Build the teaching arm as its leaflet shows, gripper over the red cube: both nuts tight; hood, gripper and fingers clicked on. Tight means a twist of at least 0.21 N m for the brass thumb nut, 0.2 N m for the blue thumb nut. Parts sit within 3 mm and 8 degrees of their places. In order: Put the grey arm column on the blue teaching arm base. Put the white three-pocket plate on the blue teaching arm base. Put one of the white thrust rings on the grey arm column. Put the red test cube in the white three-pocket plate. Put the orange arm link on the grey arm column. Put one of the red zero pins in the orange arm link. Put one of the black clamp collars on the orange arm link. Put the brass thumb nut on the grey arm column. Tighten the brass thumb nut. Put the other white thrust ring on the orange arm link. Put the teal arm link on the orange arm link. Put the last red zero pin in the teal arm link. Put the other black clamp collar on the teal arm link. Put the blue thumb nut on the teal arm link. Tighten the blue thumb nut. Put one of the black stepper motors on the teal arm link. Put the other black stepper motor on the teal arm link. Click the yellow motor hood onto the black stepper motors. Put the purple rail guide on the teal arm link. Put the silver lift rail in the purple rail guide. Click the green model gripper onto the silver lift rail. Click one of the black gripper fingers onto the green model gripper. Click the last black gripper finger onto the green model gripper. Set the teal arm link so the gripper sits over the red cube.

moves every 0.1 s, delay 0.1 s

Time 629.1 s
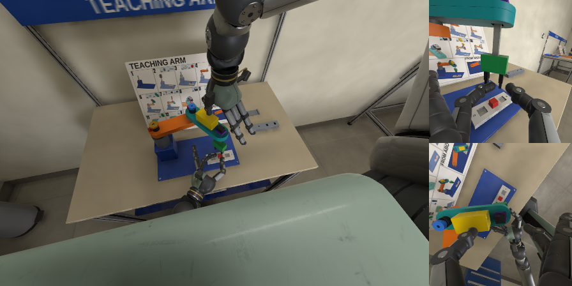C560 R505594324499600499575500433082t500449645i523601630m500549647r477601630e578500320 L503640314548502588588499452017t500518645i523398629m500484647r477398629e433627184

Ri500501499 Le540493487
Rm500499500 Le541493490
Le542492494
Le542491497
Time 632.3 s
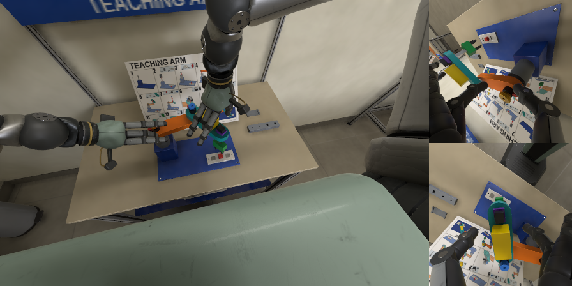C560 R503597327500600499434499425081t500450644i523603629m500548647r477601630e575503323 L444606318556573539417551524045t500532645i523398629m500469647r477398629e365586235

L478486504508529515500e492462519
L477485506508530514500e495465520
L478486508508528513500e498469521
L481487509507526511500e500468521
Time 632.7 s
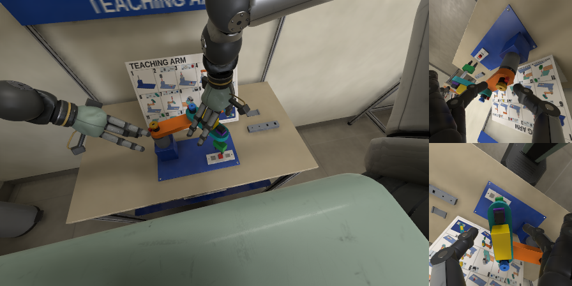C560 R503598327500600499434499425081t500450644i523603629m500548647r477601630e575503323 L433601320553581525429527564045t500532645i523398629m500469647r477398629e360568242

L483489510506526510500e501462520
L484489514506526509500e503458522
L484490517506526508500e507458523
L487492521505526507500e512458528
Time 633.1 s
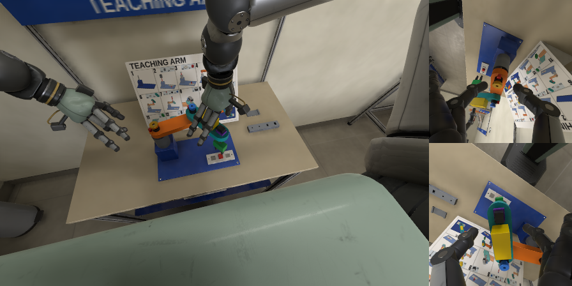C560 R503598327500600499434499425081t500450644i523603629m500548647r477601630e575504323 L425596325549586512457512589045t500532645i523398629m500469647r477398629e360552250

L491495526505527507500e519461536
L494497528505526506500e524466539
L497499527504523505500e526469536
L498499523503519504500e526475532
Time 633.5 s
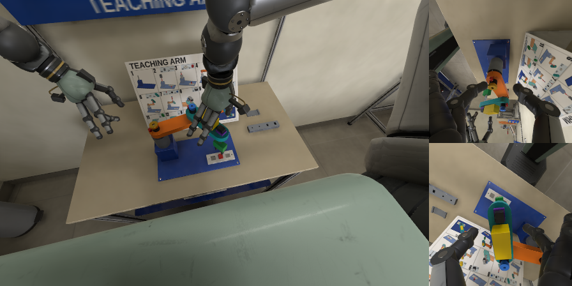C560 R503598327500600499434499425081t500450644i523603629m500548647r477601630e575503322 L420594337544590499495504600045t500532645i523398629m500469647r477398629e367535264

L499498518503515503500e524480526
L499499514502511502500e521484520
L500499510501508501500e517488515
L500499505501504501500e511493510
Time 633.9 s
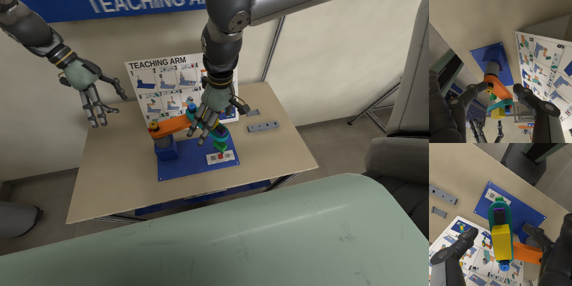C560 R503597327499600499434499425081t500450644i523603629m500548647r477601630e575503322 L419594344540591493516501599045t500532645i523398629m500469647r477398629e377525275

hold
L501500499
hold
hold
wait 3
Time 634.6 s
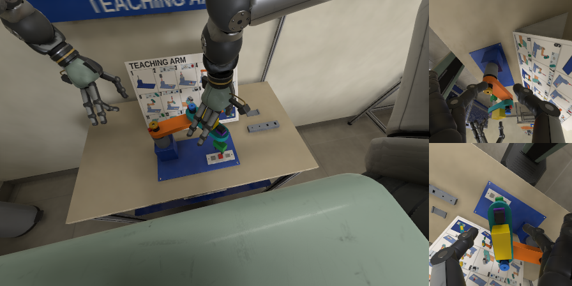C560 R503597327499600499434499425081t500450644i523603629m500548647r477601630e575503322 L419594346540592493518500598045t500532645i523398629m500469647r477398629e379523277

hold
L502499498
R502500499
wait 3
R501504499t500503501m500497500
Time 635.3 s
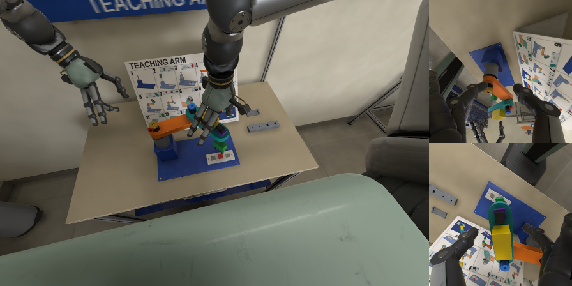C560 R503597327499600499434499425081t500450644i523603629m500548647r477601630e575503322 L419594346540592493518500598045t500532645i523398629m500469647r477398629e379523277

R501509498t500508500i500498502m500487499r500500499
R501516498501499500500t500501501i500499500m500499500r500501499
R501522498t500501500m500497500
R501521498m500504500
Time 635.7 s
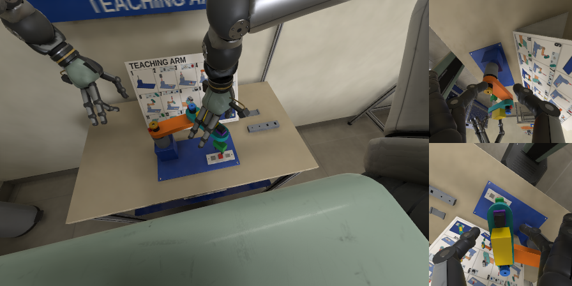C560 R503602326499600500434499425069t500454645i523602630m500541646r477600632e575506324 L419594346540592493518500598045t500532645i523398629m500469647r477398629e379523277

R501517499500499500500r500504497
R501512499i500500501
R501508498i500501500r500502498
R501504499
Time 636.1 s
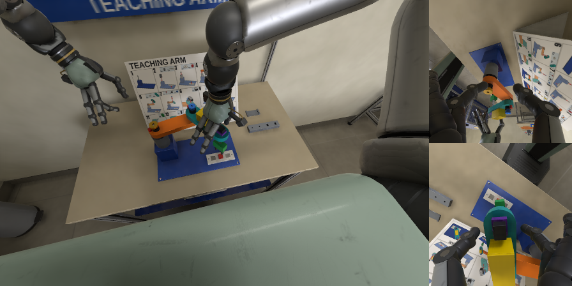C560 R503610326500600500435500424074t500453645i523602629m500544647r477602630e573510326 L419594345540592493518500598045t500532645i523398629m500469647r477398629e379523276

hold
hold
Rt500501500m500498500
Rt500505500m500495500
Rt500508500m500491500
